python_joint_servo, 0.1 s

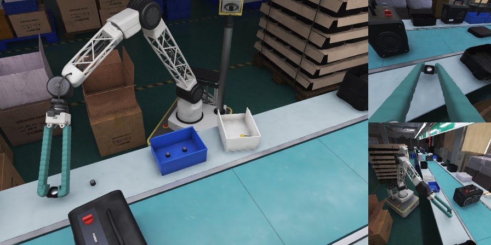R joints 19 25 90 -128 -37 -75, 1125 -160 77, 70 26 -67, 35 -94 0, 48. Torso joints 28. Camera 1480 549 972, -69 -29 -67, -38 93 -1
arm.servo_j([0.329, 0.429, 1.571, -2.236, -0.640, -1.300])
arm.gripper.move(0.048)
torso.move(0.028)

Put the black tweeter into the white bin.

arm.servo_j([0.328, 0.417, 1.585, -2.227, -0.657, -1.324])
arm.gripper.move(0.035)
